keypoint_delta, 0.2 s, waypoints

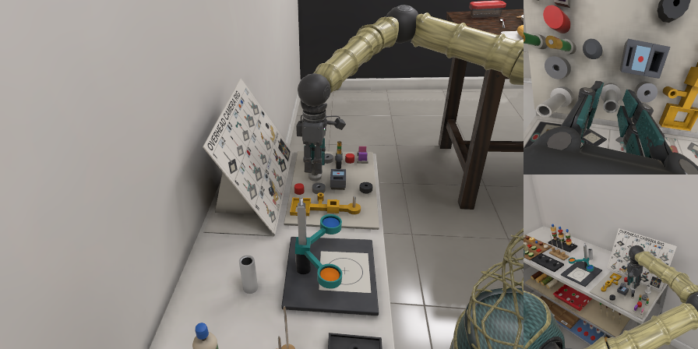R 102 690 1087, 0 100 0, -28 0 -96, 36. Camera 1529, -4 55 83, 100 8 0

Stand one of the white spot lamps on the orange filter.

R499505500502500500502500500
